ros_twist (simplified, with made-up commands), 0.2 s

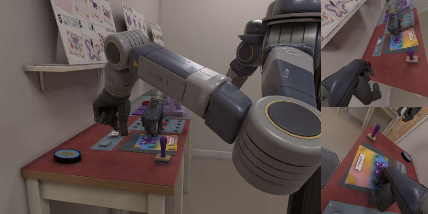R 445 -131 825, -3 -13 -99, 22 97 -14, 7, tips 18 30 107, 18 62 107, 7 43 74, -10 41 65, -21 39 59. L 467 234 948, 0 0 -100, -65 76 0, 12, tips 18 -28 107, 17 -67 108, 6 -43 74, -10 -40 66, -22 -39 59. Base. Camera 255 761 1144, 19 -96 -22, -98 -20 1

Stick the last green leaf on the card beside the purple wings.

right_twist: {linear: {x: 0.001, y: 0.000, z: 0.002}, angular: {x: 0.00, y: 0.00, z: 0.00}}
right_gripper: {position: 0.010}
right_thumb: {thumb_x: 0.000, thumb_y: -0.010, thumb_z: 0.000}
right_index: {index_x: -0.006, index_y: 0.012, index_z: -0.002}
right_middle: {middle_x: 0.000, middle_y: 0.000, middle_z: 0.000}
right_ring: {ring_x: 0.000, ring_y: 0.000, ring_z: 0.000}
right_little: {little_x: 0.000, little_y: 0.000, little_z: 0.000}
left_twist: {linear: {x: 0.000, y: 0.000, z: 0.000}, angular: {x: 0.00, y: 0.00, z: 0.00}}
left_gripper: {position: 0.012}
left_thumb: {thumb_x: 0.000, thumb_y: 0.000, thumb_z: 0.000}
left_index: {index_x: 0.000, index_y: 0.000, index_z: 0.000}
left_middle: {middle_x: 0.000, middle_y: 0.000, middle_z: 0.000}
left_ring: {ring_x: 0.000, ring_y: 0.000, ring_z: 0.000}
left_little: {little_x: 0.000, little_y: 0.000, little_z: 0.000}
cmd_vel: {linear: {x: 0.000, y: 0.000}, angular: {z: 0.00}}
